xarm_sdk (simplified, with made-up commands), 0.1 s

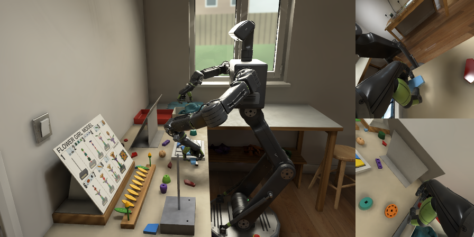R 396 -299 966, 1 0 -100, 95 32 1, 21, tips 16 21 107, 17 72 108, 6 43 74, -10 40 66, -22 39 60. L 308 296 814, 0 0 -100, 99 14 0, 15, tips 17 -26 107, 17 -67 107, 7 -44 63, -10 -42 56, -22 -42 51. Base. Camera 249 1473 1438, 11 -94 -31, -99 -11 -2
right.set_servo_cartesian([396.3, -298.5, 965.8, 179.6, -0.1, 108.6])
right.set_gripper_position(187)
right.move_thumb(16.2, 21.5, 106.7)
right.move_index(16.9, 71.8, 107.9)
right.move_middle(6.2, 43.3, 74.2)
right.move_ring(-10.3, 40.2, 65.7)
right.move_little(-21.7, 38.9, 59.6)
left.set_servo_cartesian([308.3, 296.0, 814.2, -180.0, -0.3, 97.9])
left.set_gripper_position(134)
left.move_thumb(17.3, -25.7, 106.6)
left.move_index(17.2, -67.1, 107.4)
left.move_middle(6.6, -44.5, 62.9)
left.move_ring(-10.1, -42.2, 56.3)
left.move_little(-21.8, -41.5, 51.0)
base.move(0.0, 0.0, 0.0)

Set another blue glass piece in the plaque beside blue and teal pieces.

right.set_servo_cartesian([395.8, -298.5, 966.0, 179.6, -0.1, 108.6])
right.set_gripper_position(191)
right.move_thumb(16.7, 21.4, 107.1)
right.move_index(16.5, 71.8, 107.9)
right.move_middle(6.2, 43.2, 73.6)
right.move_ring(-10.4, 40.2, 65.5)
right.move_little(-21.0, 38.9, 59.1)
left.set_servo_cartesian([316.6, 279.3, 814.4, -179.9, -0.3, 114.9])
left.set_gripper_position(0)
left.move_thumb(16.8, -30.7, 104.5)
left.move_index(18.2, -60.0, 104.6)
left.move_middle(6.6, -44.5, 62.8)
left.move_ring(-10.5, -41.7, 56.8)
left.move_little(-21.4, -41.5, 50.9)
